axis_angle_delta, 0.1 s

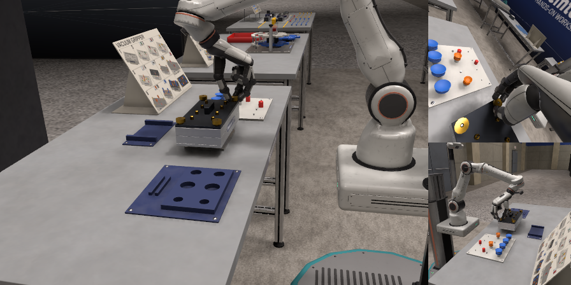R 516 -100 105, 0 -1 -100, -82 -57 0, 14, tips 16 49 175, 35 81 177, 9 86 178, -15 61 79, -31 59 72. Base. Camera 251 1203 468, 23 -90 -37, -97 -23 -4

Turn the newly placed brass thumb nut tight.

position: -0.1 0.1 -0.1; rotation: 0.26 0.07 -0.96 0.7; gripper: 1.4; thumb: 0.0 -0.1 0.0; index: 0.0 0.2 0.0; middle: 0.0 0.1 0.0; ring: 0.0 0.0 0.0; little: 0.1 0.0 0.0
base: 0.0 0.0 0.0
